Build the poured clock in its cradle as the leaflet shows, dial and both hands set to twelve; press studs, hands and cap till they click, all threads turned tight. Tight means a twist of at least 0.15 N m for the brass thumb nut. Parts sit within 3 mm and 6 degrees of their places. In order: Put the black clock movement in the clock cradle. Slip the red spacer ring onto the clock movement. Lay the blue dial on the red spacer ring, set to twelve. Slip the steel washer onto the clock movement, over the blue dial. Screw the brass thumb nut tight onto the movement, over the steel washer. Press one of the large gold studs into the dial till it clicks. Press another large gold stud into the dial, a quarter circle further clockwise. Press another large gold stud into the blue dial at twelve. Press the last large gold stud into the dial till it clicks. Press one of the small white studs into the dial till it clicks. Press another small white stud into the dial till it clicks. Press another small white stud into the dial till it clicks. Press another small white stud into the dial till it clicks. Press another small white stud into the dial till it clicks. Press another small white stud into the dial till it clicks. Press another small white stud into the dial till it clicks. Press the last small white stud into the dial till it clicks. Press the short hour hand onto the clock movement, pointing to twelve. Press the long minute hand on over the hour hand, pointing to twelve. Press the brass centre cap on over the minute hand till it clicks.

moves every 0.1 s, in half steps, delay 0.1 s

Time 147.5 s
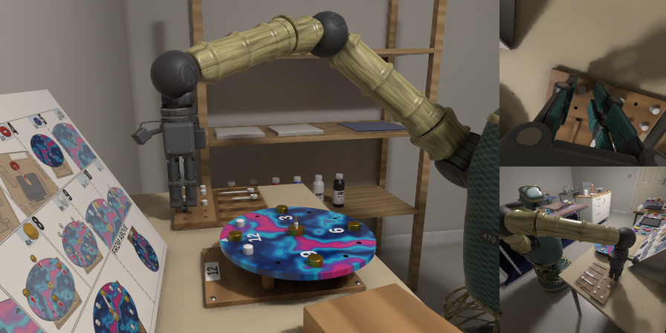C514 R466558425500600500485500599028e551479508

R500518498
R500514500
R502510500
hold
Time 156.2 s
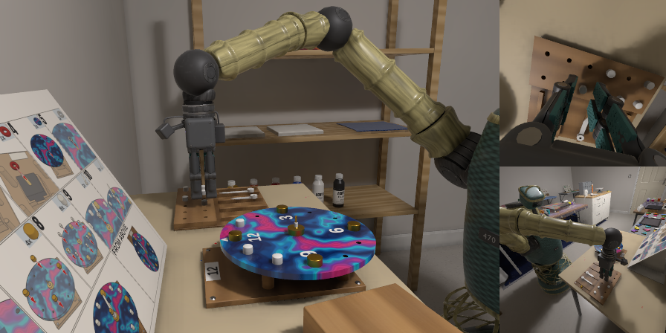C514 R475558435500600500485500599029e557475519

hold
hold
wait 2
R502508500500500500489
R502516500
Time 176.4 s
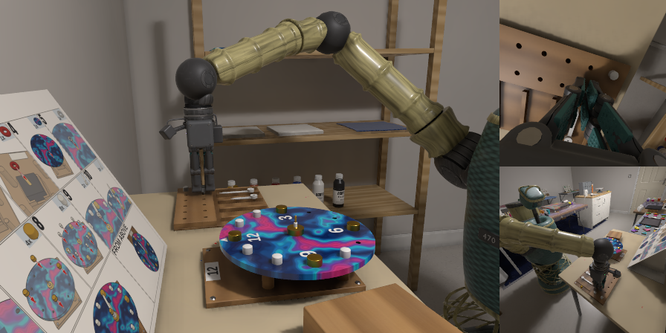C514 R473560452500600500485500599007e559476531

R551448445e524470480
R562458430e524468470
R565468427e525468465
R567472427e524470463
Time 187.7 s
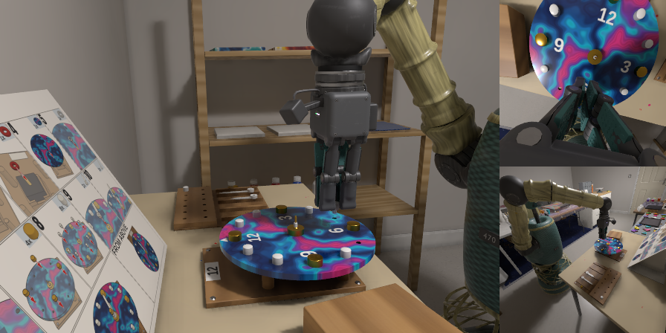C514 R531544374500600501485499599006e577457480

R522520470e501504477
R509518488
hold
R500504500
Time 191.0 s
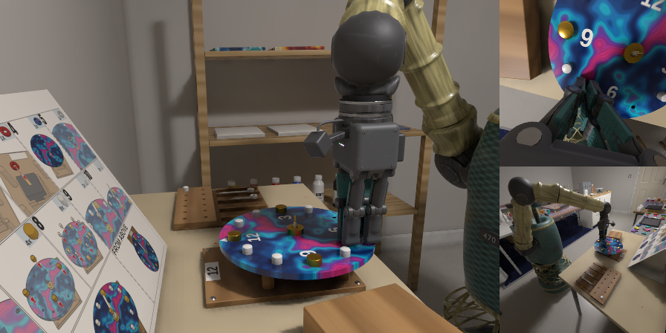C514 R536552367500600500485500599006e577459473

R498506500
hold
R500502500
R498492500
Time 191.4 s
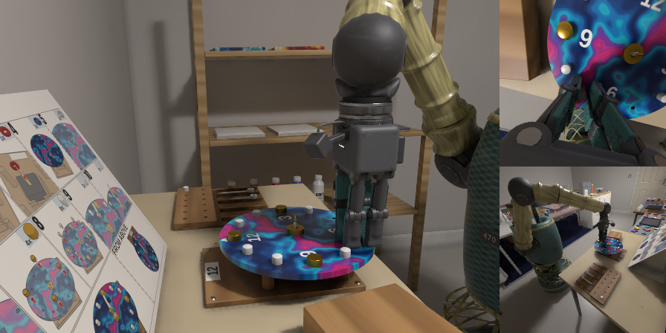C514 R536553367500600500485500599017e577459474

R495478505
R481470523
R464470547500500500511
R446476568
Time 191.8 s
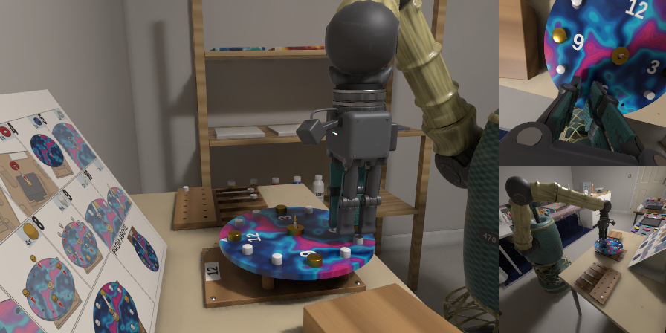C514 R533548370500600500485500599017e577458476

R436482579e478506565
R433490583e475510568
R432496586e478510563
R433498583e481510558
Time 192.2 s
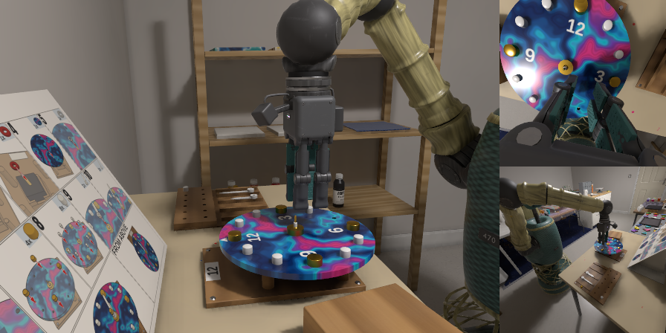C514 R519545387500600500485500599028e573459489

R433500583e481512558
R431502584e480514556
R433504583e482516554
R433506583e481518552
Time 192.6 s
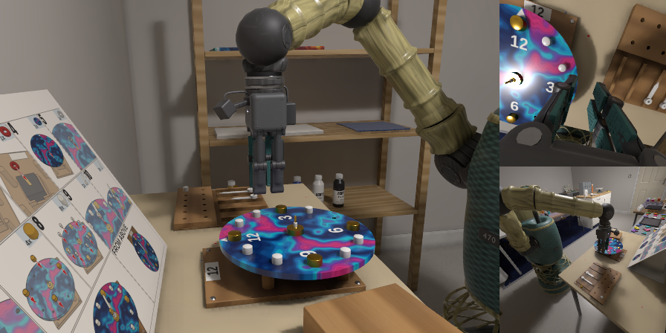C514 R505545406500600500485500599028e569461503

R433506583e483520549
R433506583e482520547
R435508581e482522545
R433510583e481522543
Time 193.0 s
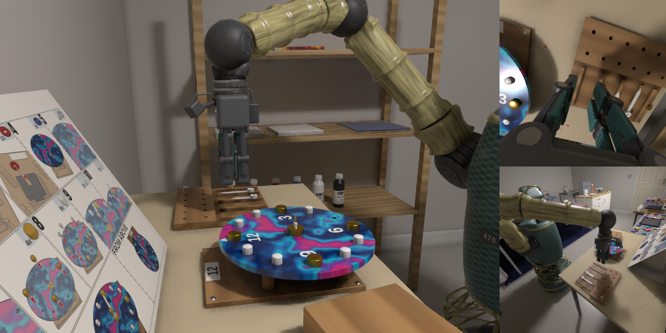C514 R490547424500600500485500599028e565466514

R433514583e481524541
R435514581e482526537
R433516581e482528535
R436520579e479530534
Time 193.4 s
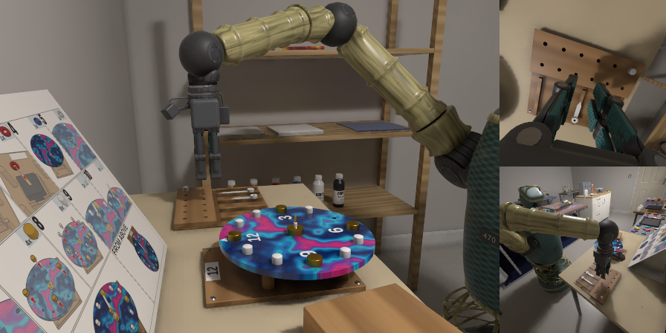C514 R475550442500600500485500599028e561471524

R441524573
R451526561
R463528546
R480524527
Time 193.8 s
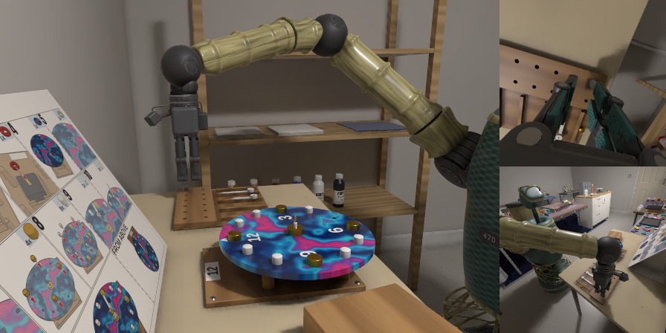C514 R463555457500600500485500599028e557478530

R491518512
hold
R500502500
hold
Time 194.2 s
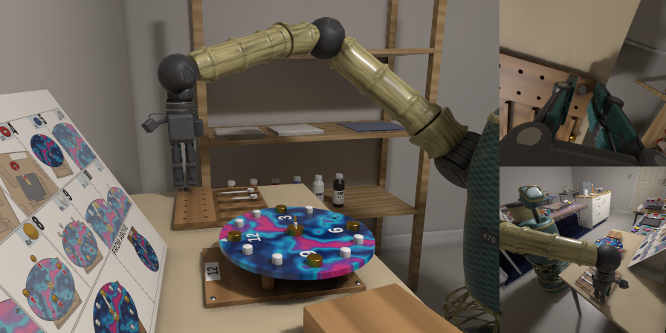C514 R461558460500600500485500599028e555480531

hold
R500508498500500498489
R501516498
R500518498
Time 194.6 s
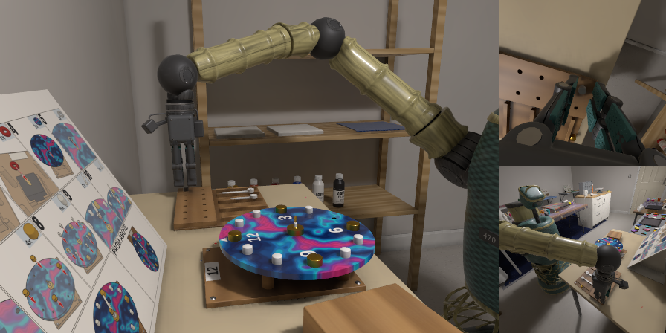C514 R461559460500600500485500599019e555480531

R500514498e495508503
R501510498e497506505
R502506500e499502502
hold
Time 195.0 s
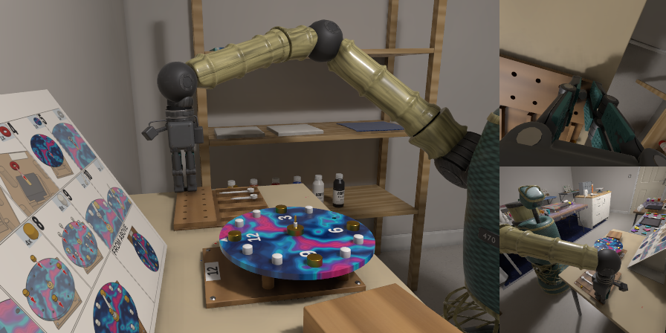C514 R461563459501600500485500599017e554481532

R500498500500500500489
R500500500
hold
hold
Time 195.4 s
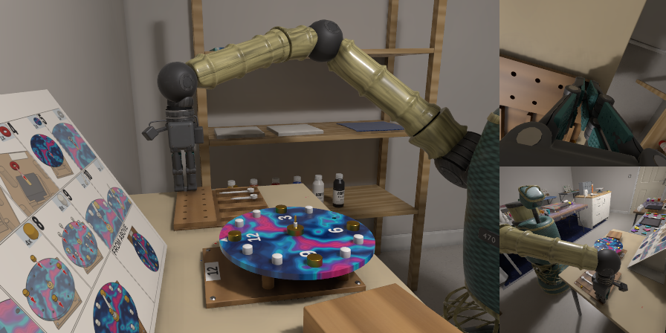C514 R461563460501600500485500599007e554481532

R500498498
R500486498
R503472497
R519454483
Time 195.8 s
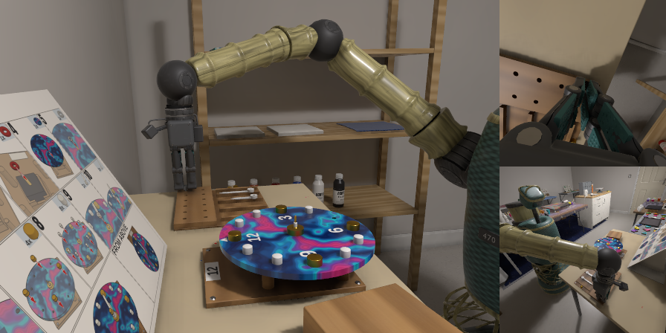C514 R461561459501600500485500599007e554481531

R535442465e522472489
R551444447e525468484
R564456438e528466479
R570468430e527466475
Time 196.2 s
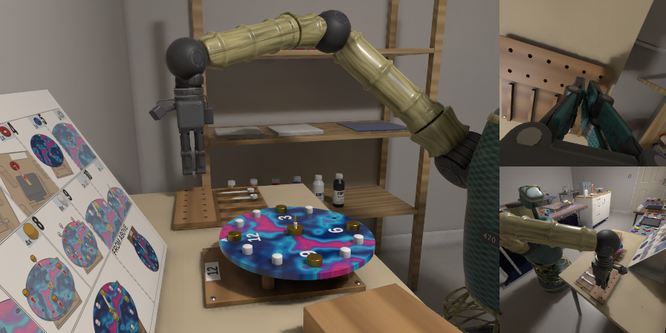C514 R470550451500600500485500599007e559475529

R573472427e527466473
R573478427e524468472
R573482427500500500500e524472470
R573486427e523474468
